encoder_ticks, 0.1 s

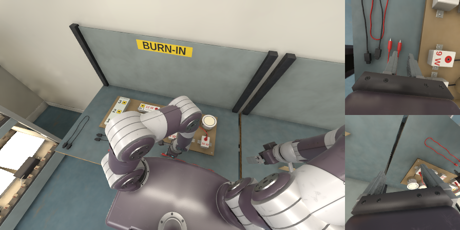R joints 41 -5 42 120 31 23 -106, 283 -325 263, 17 12 -98, -58 82 1, 94. L joints -41 25 68 89 -58 21 5, 257 107 76, 3 37 -93, 100 -8 0, 28. Torso joints 832. Base. Camera 8 16 894, 52 14 -84, 25 -97 0
2520,1996,2523,3418,2406,2309,846,94,1583,2329,2827,3056,1383,2283,2102,28,832,0,0,2048

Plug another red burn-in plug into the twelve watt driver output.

2520,1996,2523,3417,2407,2309,845,94,1569,2353,2853,3019,1361,2287,2123,28,832,0,0,2048
